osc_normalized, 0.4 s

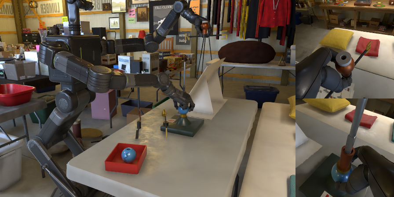R 611 62 113, -3 46 -89, 100 8 1, 50, tips 16 14 124, 24 79 126, 6 79 125, -11 43 56, -22 42 51. L 672 261 487, 27 -45 -85, -86 -51 0, 20, tips 15 -29 124, 24 -63 125, 7 -65 126, -10 -43 56, -22 -42 51. Base. Camera 870 -1120 510, -35 90 -27, 93 36 -1

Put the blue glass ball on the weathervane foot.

[0.003, 0.003, -0.014, 0.000, 0.000, 0.000, -0.10, -0.011, -0.155, 0.026, 0.004, 0.075, 0.008, 0.000, 0.087, 0.016, 0.000, 0.000, 0.000, 0.000, 0.000, 0.000, 0.000, 0.000, 0.000, 0.000, 0.000, 0.000, 0.89, 0.000, 0.000, 0.000, 0.000, 0.000, 0.000, 0.000, 0.000, 0.000, 0.000, 0.000, 0.000, 0.000, 0.000, 0.000, 0.000, 0.000, 0.000]
